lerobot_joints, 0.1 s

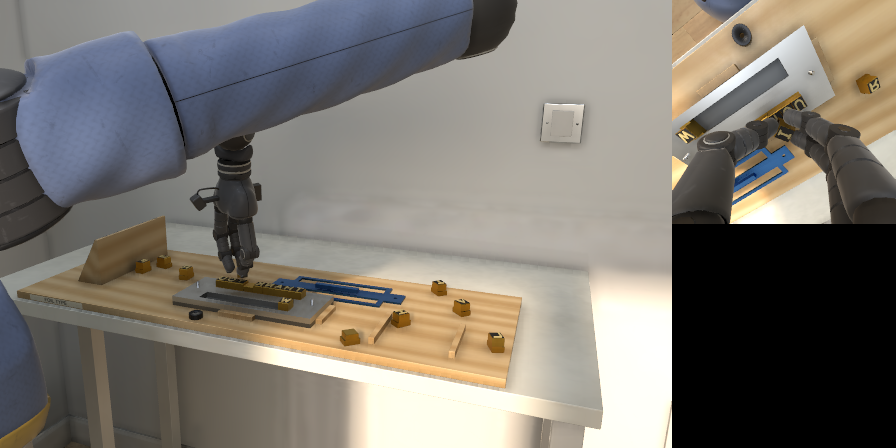R joints 110 35 -106 124 -72 3 120, 652 -83 84, 13 9 -99, 51 85 14, 10, tips 0 -19 177, 15 8 177, -15 19 179. Torso joints 627. Base. Camera -233 -723 447, 87 42 -26, 44 -90 1
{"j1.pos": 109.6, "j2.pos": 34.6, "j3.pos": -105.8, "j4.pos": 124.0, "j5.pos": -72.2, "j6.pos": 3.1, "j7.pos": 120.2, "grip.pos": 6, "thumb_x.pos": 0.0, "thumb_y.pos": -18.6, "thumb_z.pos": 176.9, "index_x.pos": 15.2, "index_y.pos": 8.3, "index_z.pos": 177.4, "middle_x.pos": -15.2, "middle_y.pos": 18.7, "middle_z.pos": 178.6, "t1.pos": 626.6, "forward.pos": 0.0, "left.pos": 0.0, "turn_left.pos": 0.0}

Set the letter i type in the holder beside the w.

{"j1.pos": 113.2, "j2.pos": 39.4, "j3.pos": -109.8, "j4.pos": 130.3, "j5.pos": -72.1, "j6.pos": 1.0, "j7.pos": 138.2, "grip.pos": 0, "thumb_x.pos": 0.0, "thumb_y.pos": -13.8, "thumb_z.pos": 175.3, "index_x.pos": 15.2, "index_y.pos": 8.4, "index_z.pos": 177.9, "middle_x.pos": -15.2, "middle_y.pos": 11.8, "middle_z.pos": 176.1, "t1.pos": 627.3, "forward.pos": 0.0, "left.pos": 0.0, "turn_left.pos": 0.0}
